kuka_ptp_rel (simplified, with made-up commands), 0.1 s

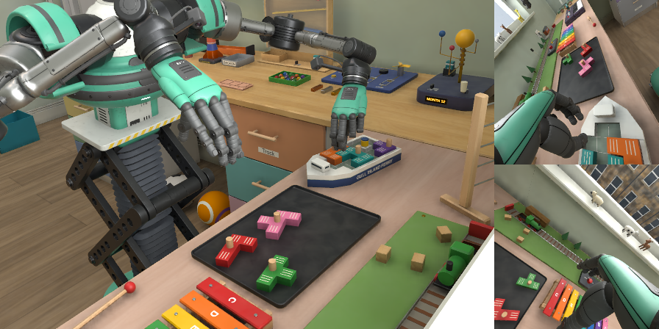R joints 79 55 -50 114 -120 93 -133, 525 -208 290, 0 0 -100, 100 0 0, 96, tips 15 -12 123, 21 106 124, 4 106 125, -13 107 122, -28 104 102. L joints 48 65 -44 99 101 -66 -53, 485 254 100, 3 -2 -100, -30 95 -3, 22, tips 15 -29 124, 24 -65 125, 6 -65 125, -10 -40 65, -22 -40 58. Torso joints 242. Base. Camera 1032 -653 591, -62 64 -46, 75 66 -8

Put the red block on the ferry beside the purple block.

L: PTP_REL {A1 0.88, A2 -2.27, A3 -1.04, A4 1.46, A5 -2.87, A6 0.17, A7 3.68}
L: GRIP(21.5)
